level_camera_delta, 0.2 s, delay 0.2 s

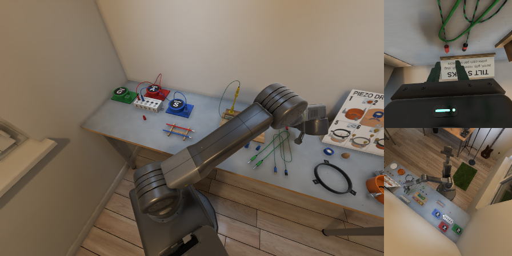R 591 632 530, 22 70 68, -95 0 30, 36. Base. Head -30 52. Camera 689, 0 79 62, 100 0 0

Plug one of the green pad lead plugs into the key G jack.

R501509502500500500490 B500500500
